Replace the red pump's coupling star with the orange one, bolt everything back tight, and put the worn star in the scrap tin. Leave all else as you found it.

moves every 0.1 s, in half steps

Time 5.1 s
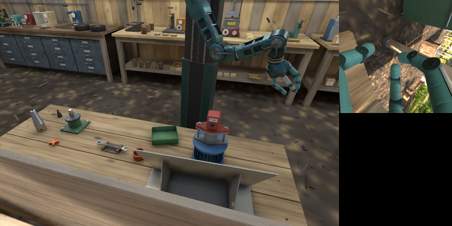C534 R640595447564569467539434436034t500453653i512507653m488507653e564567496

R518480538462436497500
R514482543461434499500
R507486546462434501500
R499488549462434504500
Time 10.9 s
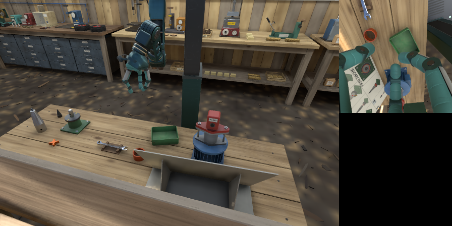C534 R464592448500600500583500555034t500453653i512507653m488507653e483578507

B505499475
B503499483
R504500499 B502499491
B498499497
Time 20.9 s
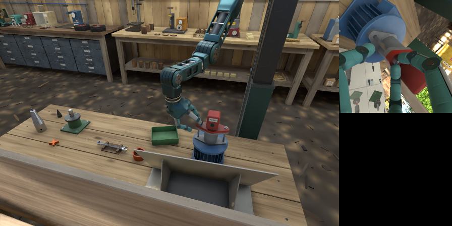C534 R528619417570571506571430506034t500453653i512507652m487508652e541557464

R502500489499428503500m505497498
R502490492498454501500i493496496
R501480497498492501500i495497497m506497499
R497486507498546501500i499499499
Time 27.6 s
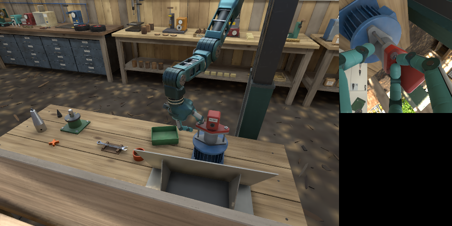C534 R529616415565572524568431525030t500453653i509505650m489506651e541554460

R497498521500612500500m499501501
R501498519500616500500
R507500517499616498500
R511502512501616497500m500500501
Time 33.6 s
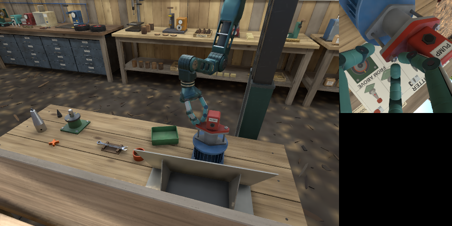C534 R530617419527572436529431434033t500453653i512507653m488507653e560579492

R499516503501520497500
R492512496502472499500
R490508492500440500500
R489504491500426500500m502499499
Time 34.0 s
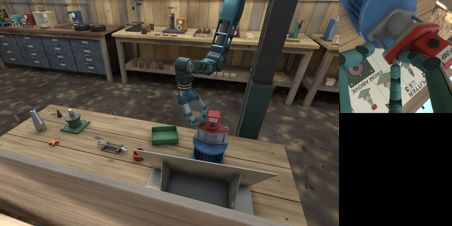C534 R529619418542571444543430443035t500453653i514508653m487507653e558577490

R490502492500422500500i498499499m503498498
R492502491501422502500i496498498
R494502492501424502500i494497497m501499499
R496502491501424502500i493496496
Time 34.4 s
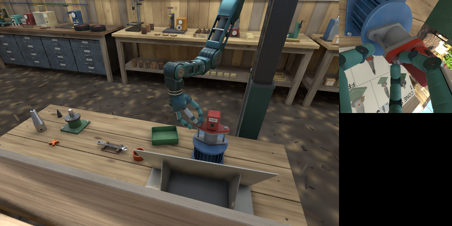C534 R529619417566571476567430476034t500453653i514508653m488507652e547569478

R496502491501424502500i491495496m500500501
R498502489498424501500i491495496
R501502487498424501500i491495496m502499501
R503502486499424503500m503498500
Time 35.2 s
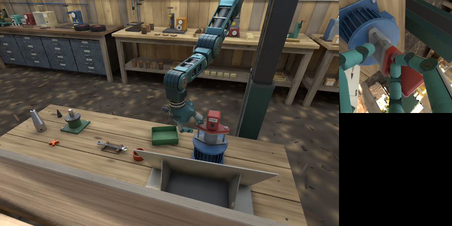C534 R528616415561572534563430534026t500453653i507504650m492505651e540549456

R501494502i503502501m499501499
Ri505503502m496502502
hold
hold
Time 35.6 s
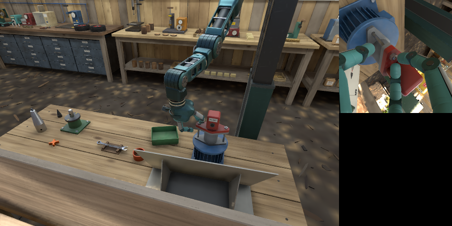C534 R529616415561572533563430534032t500453653i511507652m489506652e540550456

hold
hold
hold
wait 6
R498500508500546500500
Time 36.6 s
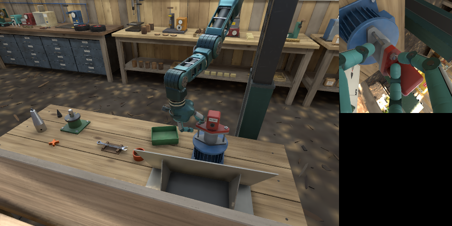C534 R529616415561572533563430534032t500453653i512507652m489507652e540550456

R496500515500594500500
R497500521500614500500
R500498522500616500500
R506500520500616500500
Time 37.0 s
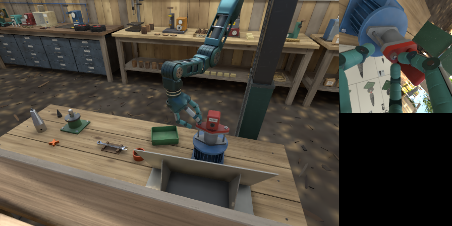C534 R528616417567572481570431481032t500453653i512507652m489507652e545567474

R513502516500616500500
R515504512501614497500
R513508508501606497500
R508514504499566498500
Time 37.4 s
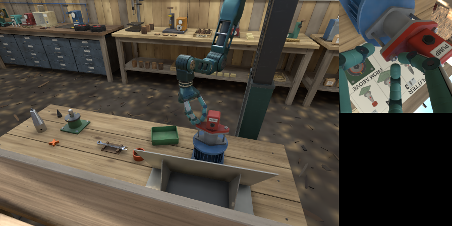C534 R530617419531572438532431435032t500453653i512507652m489507652e560579492

R501516502499518498500
R493512497502472499500
R488506493502440499500m499500501
R489504491502424499500
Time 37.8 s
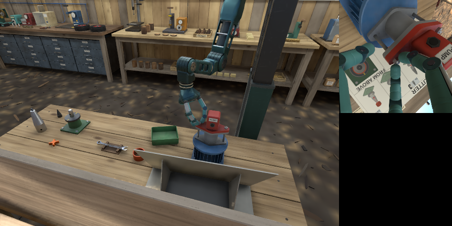C534 R529619418538572442539430440035t500453653i513508653m487508653e558577490

R492502491500422500500m502499500
R492502491501424502500i497498499
R494502492501424502500i495497498
R496502491498424501500i493496497m502499499
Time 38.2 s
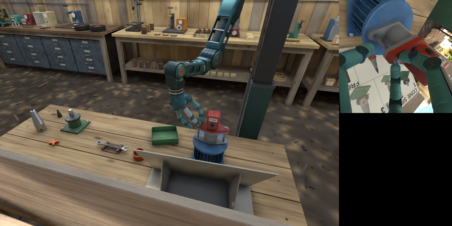C534 R529619417564572472565430471035t500453653i514508653m487507653e547569477

R496502491498424501500i492495496m502499498
R498502489501424502500i491495496m503498497
R501502487501424502500i490494495m504498497
R503502486498424501500m506497497
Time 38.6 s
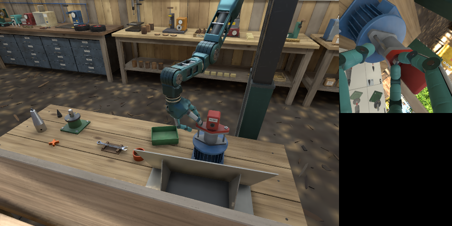C534 R528619416570571506571430506035t500453653i512507653m487508652e541557464

R502500489498430501500i490494495m506496498
R502490492498456501500i490494494m507496498
R501482497498492501500
R497486507500546500500i494497497m505497500
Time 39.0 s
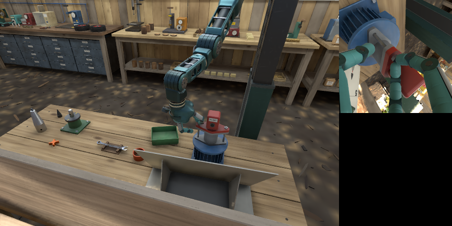C534 R529617415562572532564431534026t500453653i507504650m492505651e540550456

R497494517500592500500i500500499m498501502
R498500523500614500500i505503503m497502501
R503500522500616500500i506503503m497502500
R508500519501616497500i505503503
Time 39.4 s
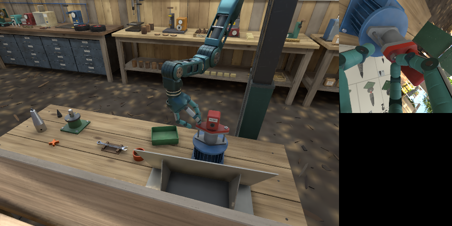C534 R528616417566573481570431481030t500453653i509505651m490506652e545567474

R512500514501616497500
R512504511501616497500
R514508510502608499500
R509512506502568499500
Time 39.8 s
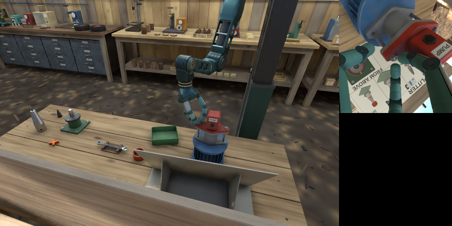C534 R530617418536572441538431439032t500453653i512507652m489507652e560578491

R501516502499520498500m499500500
R492512496499472498500
R489506495502438499500
R490502492502424499500
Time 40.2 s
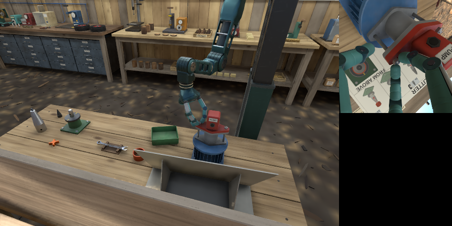C534 R529619418538572442540430440035t500453653i513508653m487508653e558577489

R492502491500424500500m502499500
R492502491500424500500i497498499m503498500
R494502492501424502500i495497498m504498500
R496500491499424503500i492496497m504498499
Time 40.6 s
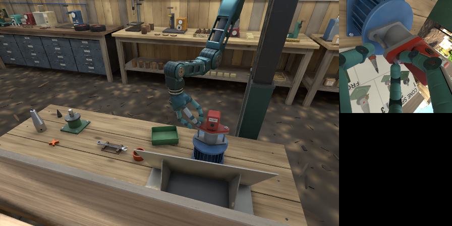C534 R529619417564572472565430471035t500453653i514508653m487507653e547569477

R496502491498424501500i491495496m504498498
R501502490500424500500i489494495m505497496
R504502488501424502500i490494495m505497496
R504502488499424503500m504497496
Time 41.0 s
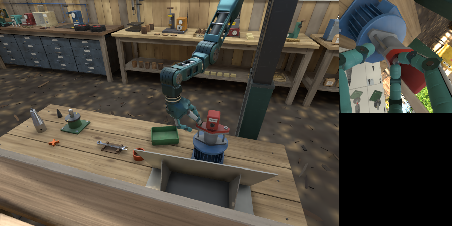C534 R528619416569571511571430511033t500453653i512507653m488507652e541557464

R503500491498430501500i491495495
R503492493500456500500
R501482497500484500500i493496495m503498499
R499486498i497498497m500500502
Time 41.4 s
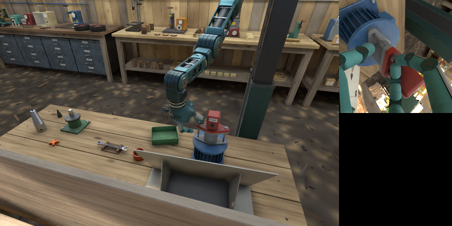C534 R529617415561572534563430534026t500453653i506504649m491505650e540550456

Ri503502501m497501503
Ri506503504
Ri506503504m498501501
hold
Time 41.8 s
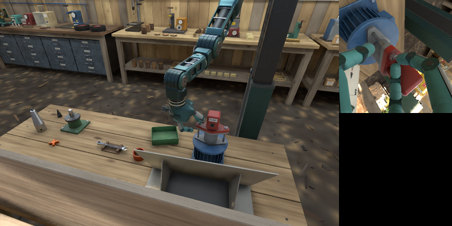C534 R529616415561572533563430534030t500453653i509505651m489506652e540550456

hold
hold
hold
hold
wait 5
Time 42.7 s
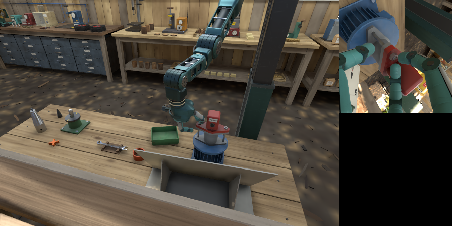C534 R529616415561572533563430534033t500453653i512507652m488507653e540550456

R498500508500548500500
R497500514500594500500
R497500521500614500500
R502498521500616500500
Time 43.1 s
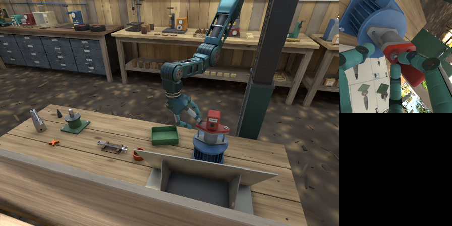C534 R528616417568572488571431488033t500453653i512507652m488507653e543563469

R508500519500614500500
R510502515502614499500
R512504511501614497500
R514508510499608498500
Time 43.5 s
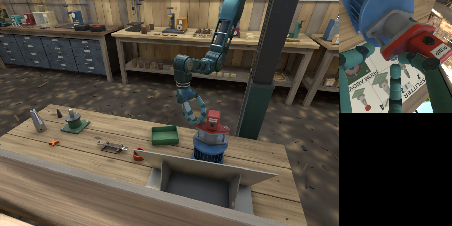C534 R530617418536572441538431439033t500453653i512507652m488507653e556576488

R509514506499568498500
R501516502501520497500
R494512494502472499500
R488506493500438500500
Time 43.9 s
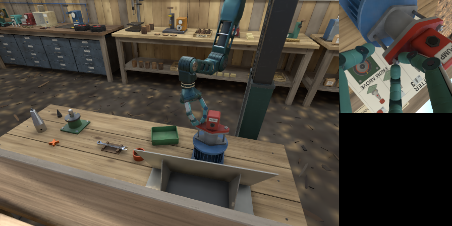C534 R530619419534572439535430437035t500453653i513507653m486508653e560579492

R489504491500424500500m503498499
R490502492502424499500m504498498
R493502493501424502500i497498499m505497498
R494502492501424502500i495497498m504498498
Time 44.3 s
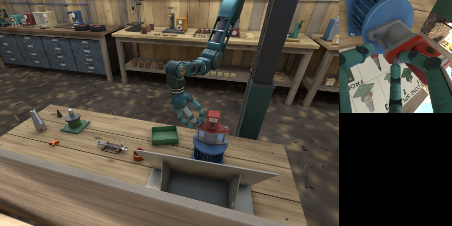C534 R529619417562572467563430466035t500453653i514508653m488507652e549572481

R496502491501424502500i493496497m504498498
R498502489500424500500i492495496m503498498
R501502490500424500500i490495495
R502502489499424503500i490494494
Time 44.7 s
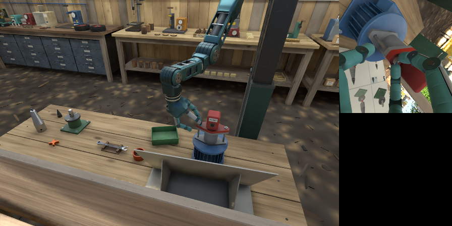C534 R528619416570571501571430500034t500453653i513507653m488507652e542561467

R502502489499424503500i490494494m503498499
R502500489498428501500
R502490492498456501500m504498499
R501482497498492501500i492496497m505497499
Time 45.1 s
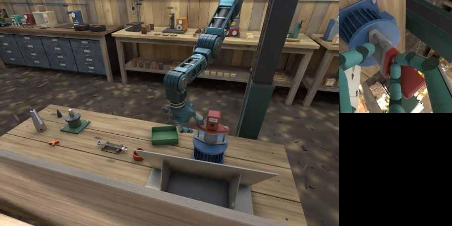C534 R528617415561572533563431534029t500453653i508504650m489506652e540550456

R499486506500546500500i496498499
R498494516500592500500i502501503m499501501
R497498521500612500500i506503503m498501500
R502500521500616500500i506503503
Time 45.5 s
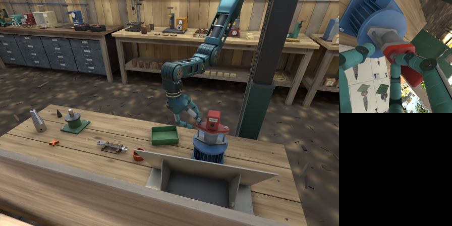C534 R528616417568572489572431488029t500453653i509505652m490506652e543563469

R507500517501616497500m498501500
R512502514501614497500
R513504513502616499500i501501500
R514508510500606500500
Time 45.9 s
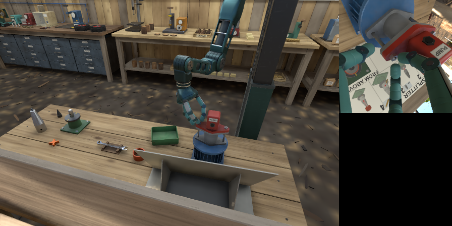C534 R529616418542572445544431443033t500453653i512507653m488507652e556577488

R509512506499566498500
R501514502499520498500
R492512496501472497500
R488508493502440499500
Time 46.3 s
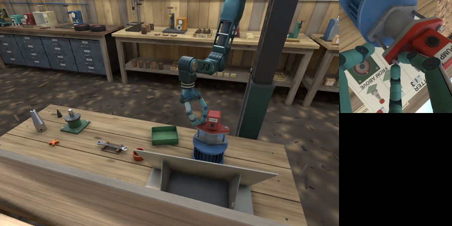C534 R530619419530572437531430435035t500453653i512507653m486508653e560579492

R487504492500424500500m502499500
R492502491500424500500m504498499
R493500490501424502500i496498498m505497499
R494500492501424502500i494496497
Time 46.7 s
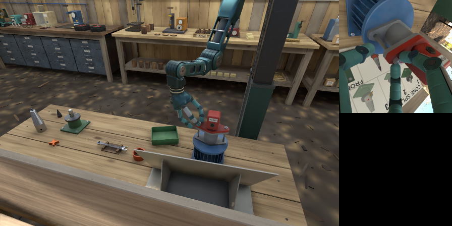C534 R529619417559572463560430462035t500453653i514508653m488507653e549572481

R496500491500424500500i492495496m504498498
R498502489500424500500i491495496
R501502490499422503500i490494495m503498497
R502502489499424503500i490494495
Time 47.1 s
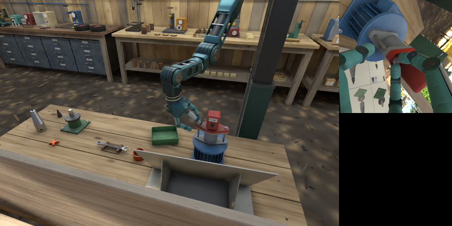C534 R528619416569572506571430506033t500453653i512507652m487507652e542561467

R502502489500424500500i490494495m503498497
R502500489500430500500
R502490492498456501500i491495496m504498498
R501482497i492496496m504497499
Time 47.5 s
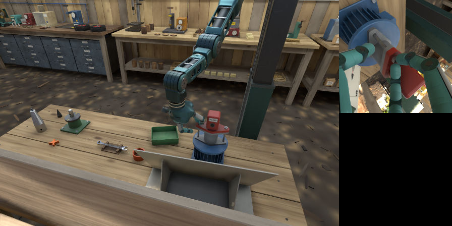C534 R529618415562571533563430534030t500453653i509505651m489506651e540549456

R500488500i496498498m501499501
Ri503501501m498501502
R501498502500500500500i506503503
Ri506503503m498501501
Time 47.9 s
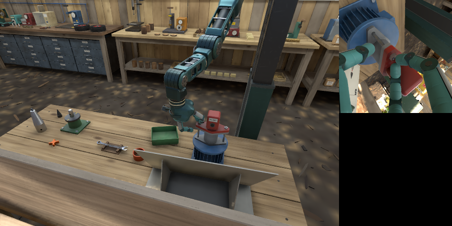C534 R529616416561572533563431534030t500453653i509505651m489506652e541550456

hold
Ri502501501
hold
hold
R500500500
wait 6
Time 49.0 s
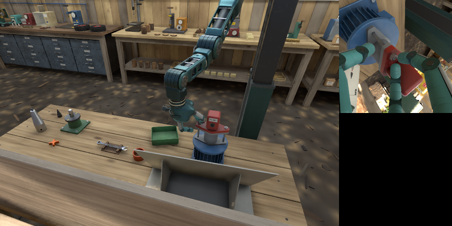C534 R529616415561572533563430534033t500453653i511507653m488507652e541550456

R497500507500548500500
R497500514500596500500
R498500523500614500500
R503500522500616500500
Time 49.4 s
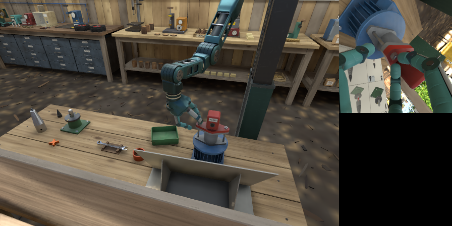C534 R528616416569572496572431496033t500453653i512507653m488507652e543563470

R508500519501616497500
R510502515501616497500
R512504511502614499500
R513508508502606499500
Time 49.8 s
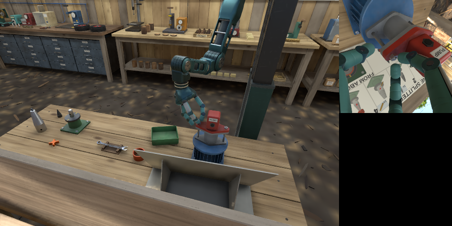C534 R529616418547572449550431448033t500453653i512507653m488507652e556577488

R508512504499566498500
R501516502499520498500
R493512497500472500500
R488506493502440499500
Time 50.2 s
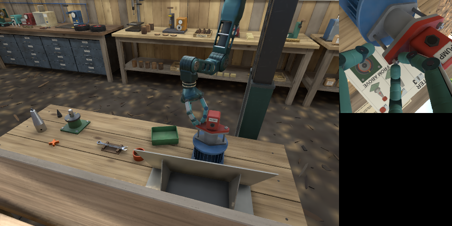C534 R530618419526572435528430434034t500453653i512507653m487508653e561579492

R489504491502424499500i500500499m503498499
R491502489500422500500i499499498m504498498
R492502491500424500500i497498498m505497498
R494500492501424502500i494497497m504497498
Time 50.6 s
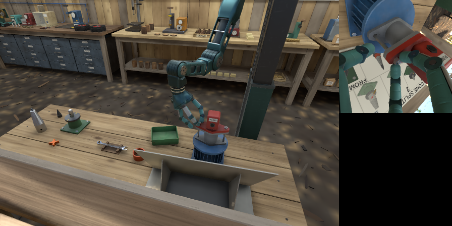C534 R529619418557571459558430458035t500453653i514508653m488507652e549572481

R496500491501424502500i492496497
R499500491500424500500i491495497
R501502490498424501500i489494497m503498499
R502502489499424503500i489494496
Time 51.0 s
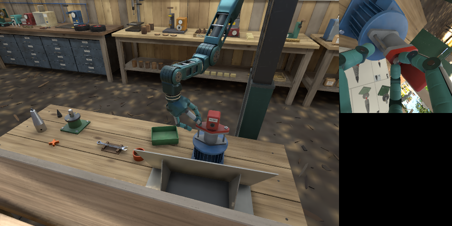C534 R528619416570571501571430501034t500453653i513507653m488507652e542561467

R502502489499424503500m503498499
R505500489500430500500i489494494m503498498
R504492492500456500500i490494494
R501484497498492501500i492495494m505497497
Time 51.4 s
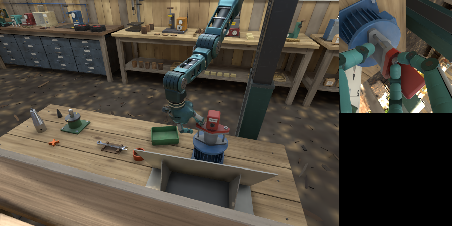C534 R529618416562571533563430533031t500453653i509505652m489507652e540549456

R497486507498546501500i495497495m503498498
R498494516500592500500i501500498m499501501
R499500520500612500500i506503503
R502500521500618500500i506504504m498501502
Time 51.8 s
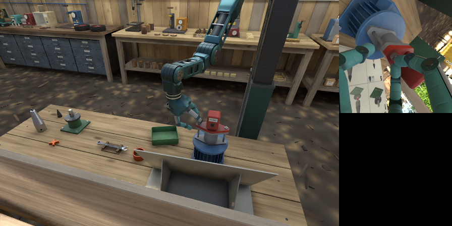C534 R528616416569572496572431497028t500453653i507504649m490506652e543563469

R506500520501618497500i505503504m498501501
R511500517501616497500
R513504513501616497500
R514508510500606500500
